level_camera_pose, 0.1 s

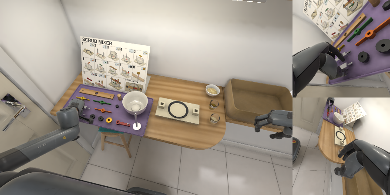R 470 528 233, 1 100 0, -77 1 64, 35, tips 17 21 123, 26 72 125, 6 73 124, -13 41 67. L -368 680 414, -33 94 11, 4 13 -99, 13, tips 17 -26 124, 25 -67 125, 6 -44 75, -13 -41 67. Base. Head 11 53. Camera 711, 0 80 61, 100 0 0
R618632308501600500423501564035t500500500i500500500m500500500r500500500 L408670354467594511504513401013t500500500i500500500m500500500r500500500 B500500500 E500500

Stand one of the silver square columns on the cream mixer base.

R617632308501600500423501564035 L408672354467594511504513401013 E499500
